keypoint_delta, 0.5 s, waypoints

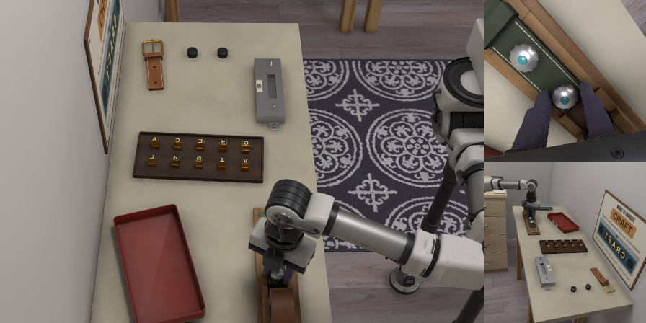R 101 1169 680, -1 100 1, 88 1 -47, 32. Camera 1990, 2 78 63, 100 -3 0

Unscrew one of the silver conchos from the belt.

R499499500538500523466500479
